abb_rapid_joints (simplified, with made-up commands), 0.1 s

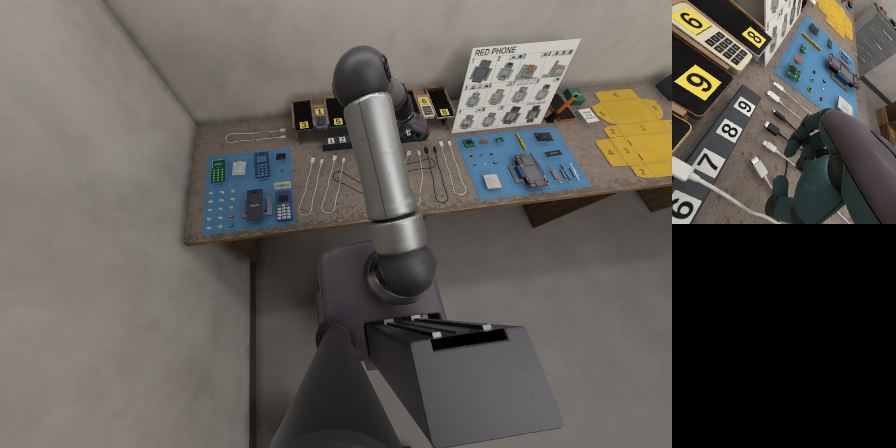R joints -10 61 -35 81 -11 40 93, 592 -223 90, 0 0 -100, -3 -100 0, 12, tips 17 28 106, 18 66 108, 6 43 74, -10 40 66, -21 39 60. Torso joints 734. Base. Camera -2 147 793, 36 -5 -93, -13 -99 0
MoveAbsJ [-10.0,61.1,-34.9,80.6,-10.8,39.8,92.6], v10, fine, tool0;
g_MoveTo 12.0;
Set_thumb [17.3,27.9,106.1];
Set_index [17.6,66.5,107.9];
Set_middle [6.2,43.3,73.9];
Set_ring [-9.6,40.0,65.8];
Set_little [-21.0,38.8,60.0];
Set_torso [734.0];
Set_base [0.0,0.0,0.0];

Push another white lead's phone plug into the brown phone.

MoveAbsJ [-4.4,63.8,-35.0,80.6,-10.2,35.6,90.9], v300, fine, tool0;
Set_index [17.6,66.2,107.8];
Set_middle [5.9,43.4,73.8];
Set_ring [-9.6,40.0,65.9];
Set_little [-21.6,38.8,60.0];
Set_base [0.1,0.0,0.0];
